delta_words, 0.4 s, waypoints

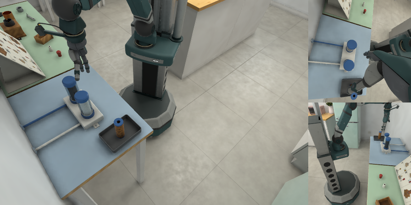R -242 497 505, 7 79 -60, -10 61 79, 96, tips 14 1 125, 25 134 107, 4 141 113. Base. Camera 1566, 4 78 62, 100 -6 0

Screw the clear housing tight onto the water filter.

R right 36 up 25 away 75 ccw 1t500499500i500500500m501500500 B500500500
